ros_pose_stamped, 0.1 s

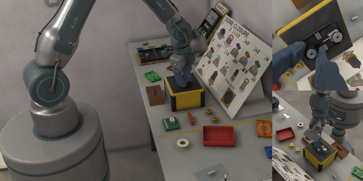R 571 85 117, 17 10 -98, 85 48 20, 27. Camera 40 -938 806, 24 81 -53, 93 -35 -10
pose: {position: {x: 0.5712, y: 0.0855, z: 0.1171}, orientation: {x: 0.501, y: 0.859, z: 0.089, w: 0.050}}
gripper: {position: 0.0267}

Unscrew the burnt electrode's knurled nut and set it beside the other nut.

pose: {position: {x: 0.5732, y: 0.0808, z: 0.1170}, orientation: {x: 0.667, y: 0.738, z: 0.073, w: 0.067}}
